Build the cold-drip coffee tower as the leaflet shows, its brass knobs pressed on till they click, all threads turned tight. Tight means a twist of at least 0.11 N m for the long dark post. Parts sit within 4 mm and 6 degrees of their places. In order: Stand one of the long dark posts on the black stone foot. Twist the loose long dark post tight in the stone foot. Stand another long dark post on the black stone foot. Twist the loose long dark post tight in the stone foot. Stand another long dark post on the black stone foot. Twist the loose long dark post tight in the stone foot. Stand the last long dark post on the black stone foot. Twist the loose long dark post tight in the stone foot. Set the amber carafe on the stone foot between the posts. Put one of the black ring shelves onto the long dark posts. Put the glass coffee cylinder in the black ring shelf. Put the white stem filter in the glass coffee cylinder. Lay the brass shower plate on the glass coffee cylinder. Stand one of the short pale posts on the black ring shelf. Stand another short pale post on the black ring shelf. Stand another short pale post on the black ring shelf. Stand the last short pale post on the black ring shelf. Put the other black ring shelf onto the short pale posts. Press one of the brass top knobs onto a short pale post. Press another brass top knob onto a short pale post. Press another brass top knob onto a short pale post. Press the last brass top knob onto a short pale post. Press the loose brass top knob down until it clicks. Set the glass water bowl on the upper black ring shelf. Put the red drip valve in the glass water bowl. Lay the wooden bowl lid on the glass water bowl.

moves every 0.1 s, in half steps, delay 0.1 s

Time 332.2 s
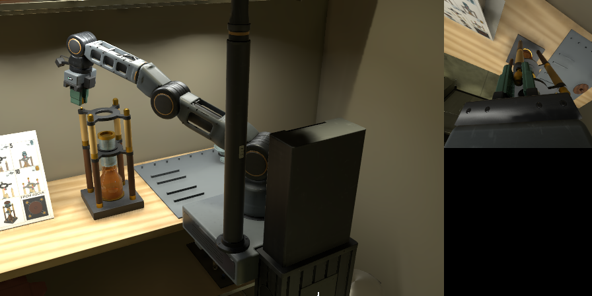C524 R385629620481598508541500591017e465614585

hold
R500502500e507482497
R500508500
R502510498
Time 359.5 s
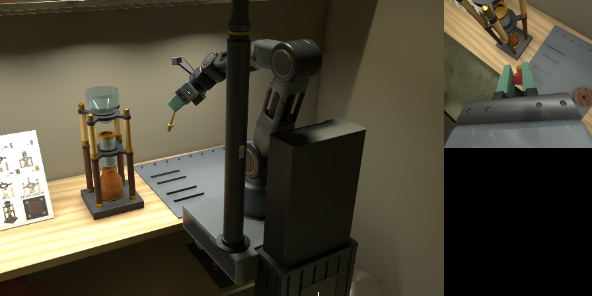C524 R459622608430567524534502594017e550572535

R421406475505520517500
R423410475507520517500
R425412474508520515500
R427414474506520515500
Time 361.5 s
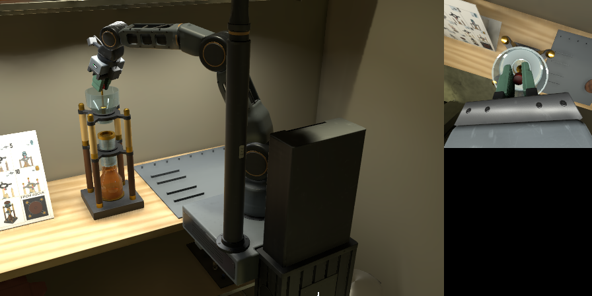C524 R404616615461588527558500582017e501574568

hold
hold
hold
R502502498
R504506499
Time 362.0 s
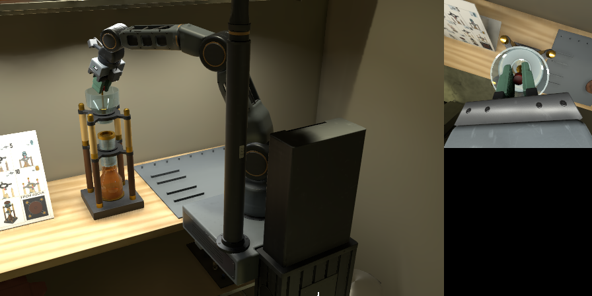C524 R404616615461588527558501582017e502574568

R502508500
R500510500
R500512500
R502510500
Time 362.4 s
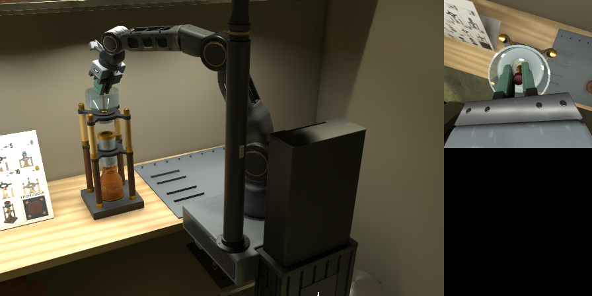C524 R405618615461588527558500582017e502573568

R502510500
R500510500
R500512500
R500512500
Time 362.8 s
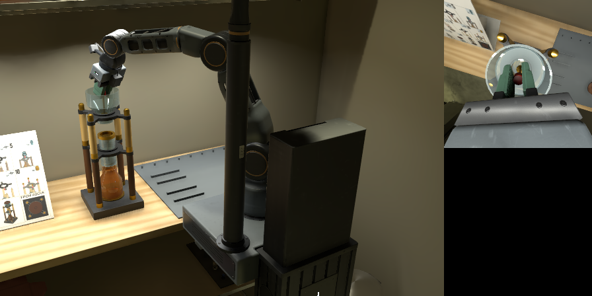C524 R405621615461588527558500582017e502573568

R500510500
R500510500
R500510500
R500510500
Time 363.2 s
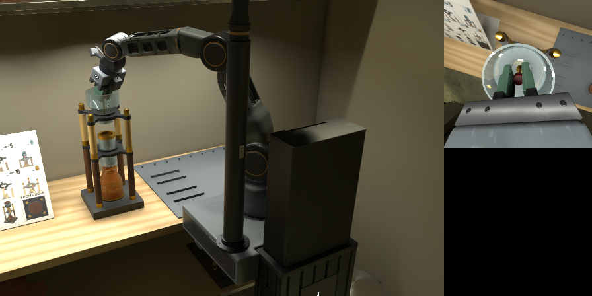C524 R405623615461588527558500582017e502573568

R502510500
R502508500
R500500500500500500500
hold
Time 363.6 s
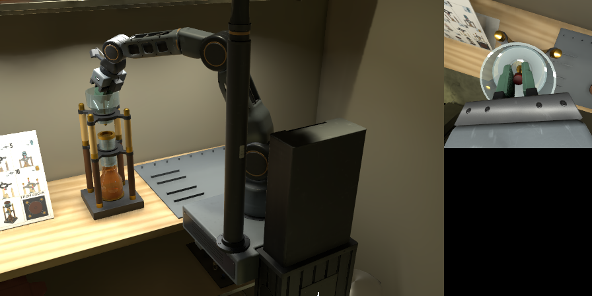C524 R405624615460588527558501582017e502573568

hold
hold
hold
hold
R500500500500500500515
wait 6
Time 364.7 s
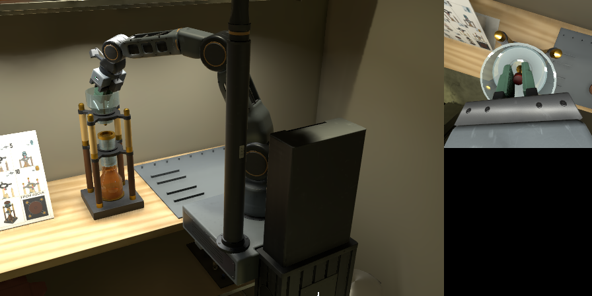C524 R405624615461588527558500582021e502573568

hold
hold
R500482500
R500456500
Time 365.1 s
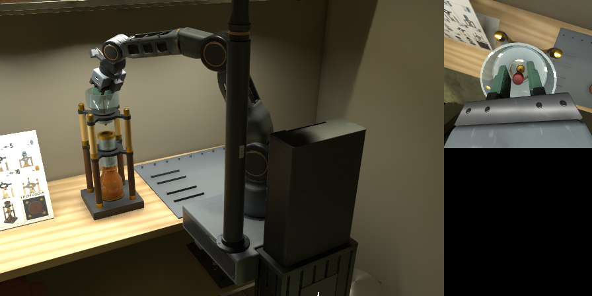C524 R405623615461588527558500582032e502573568

R504440501500502498500
R506436503500504500500
R513438508500508502500
R530444515502510500510
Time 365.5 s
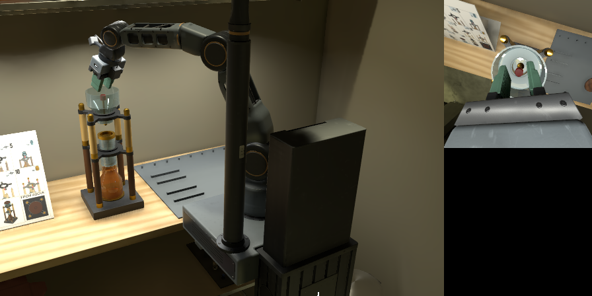C524 R406610616461588528560501580032e503573568

R553472523502512500500
R572506532502512502500
R583538538502512502500
R589560541502512500500
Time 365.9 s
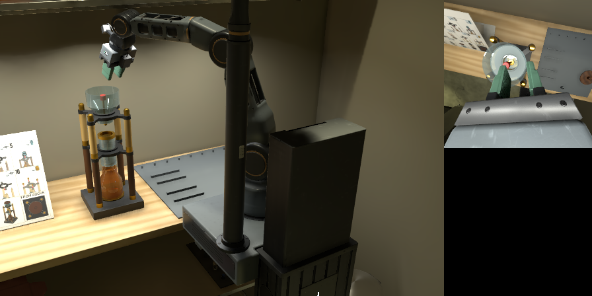C524 R416606620463587532566500576032e510570566

R589570541502512500500
R589574539502510500500
R589574539502510500500
R587574538500510500500
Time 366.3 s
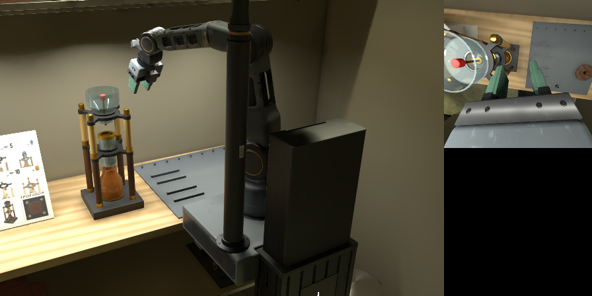C524 R438623631465586537572500569042e523567562

R587574538500510500500
R587574540502512500500
R587574538502512500500
R587574538502510500500
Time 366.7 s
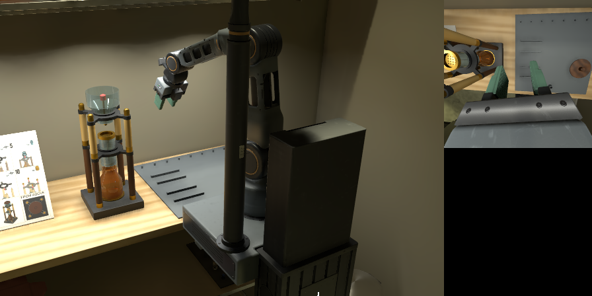C524 R457640640467585541578500563042e526567561

R589574541502510500500
R589574541502510500500
R587574538502510500500
R587574538502510500500
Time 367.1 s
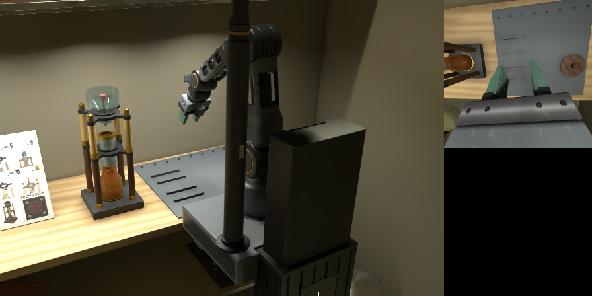C524 R474654648469585544582500557042e526567564

R581568537502510500500
R571560534500510500500
R566556529500508500500
R564556529502506500500
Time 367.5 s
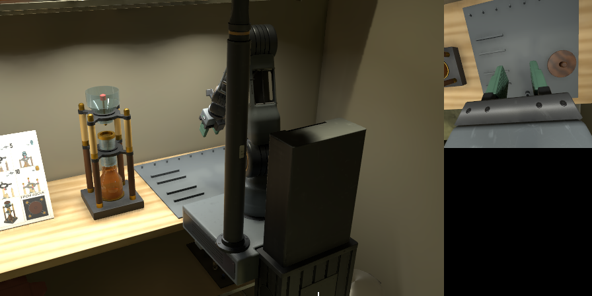C524 R494671657472584547586500550042e525570577

R562556528502506500500
R564556531502508500500
R571564534502510500500
R579572537502510500500
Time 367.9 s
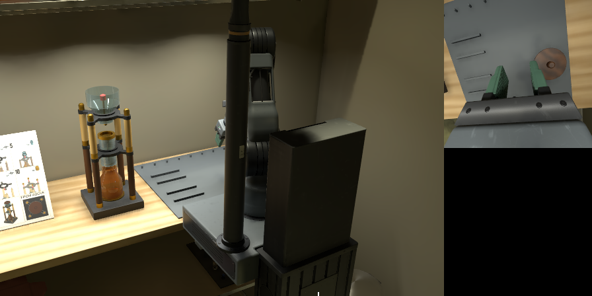C524 R509684664475583549589501545042e528576592

R579576537502510498500
R570572532502508498500
R547558522502506500500
R526540512502506500500
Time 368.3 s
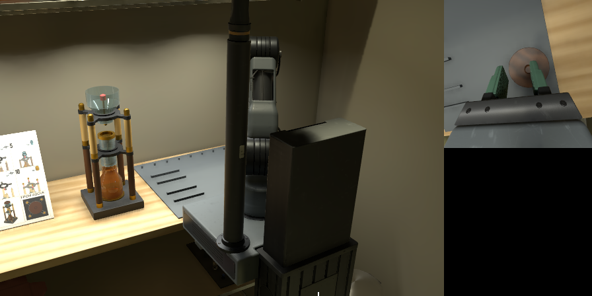C524 R524699671478583551592500539042e533584604

R509520506
hold
hold
hold
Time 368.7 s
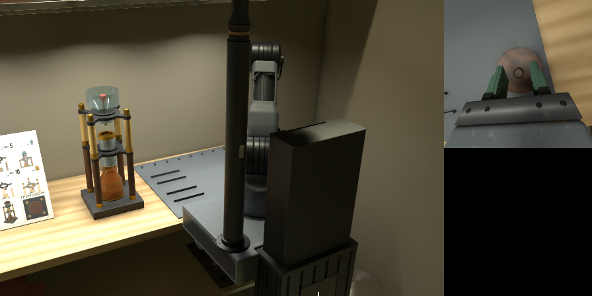C524 R527704673479583553593500537042e535588609

hold
R496520501
R493540503502498500500
R495542503
R498530502500500500460
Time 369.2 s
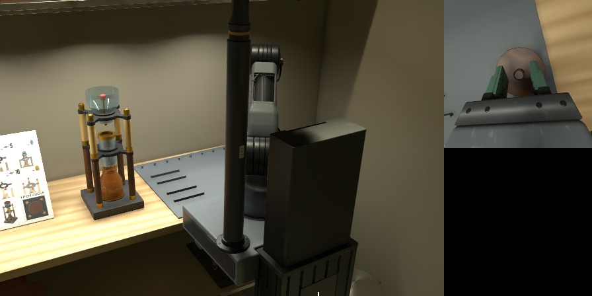C524 R526710673479582553593500538042e535592613

R500516500500500500460
R500504500500500500460
R500500500500500500464
hold
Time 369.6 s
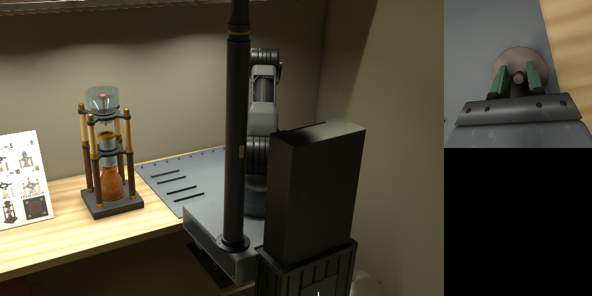C524 R526713673479582553593499538022e535594615

hold
hold
hold
R500474500
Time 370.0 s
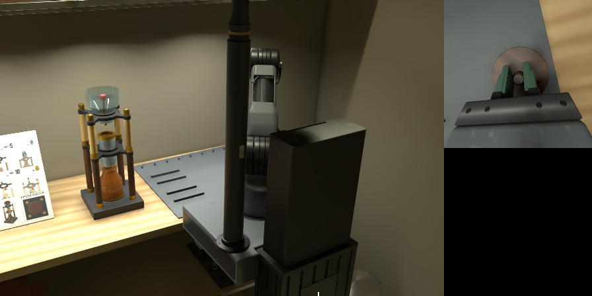C524 R526713673479582553593499538021e535594615

R500450500
R502444498
R498450498
R487458496500498500500
